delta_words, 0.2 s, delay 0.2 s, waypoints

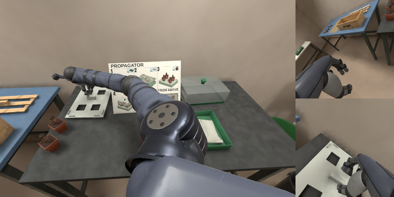R -378 516 629, 0 100 -1, -3 1 100, 38, tips 15 20 124, 24 73 125, 6 73 125, -10 40 66, -21 39 59. L -444 376 -255, 0 100 0, 84 0 -54, 34, tips 15 -22 124, 24 -72 126, 6 -71 125, -10 -41 66, -21 -39 60. Base. Head -72 42. Camera 600, 0 67 74, 100 0 0

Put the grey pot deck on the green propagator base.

R right 1 down 3 away 1 tipaway 0 close 1t500500500i500500500r500501499l500499499 L right 0 ccw 1 close 1t500500500i500501500m500501500l500500500 B500500501
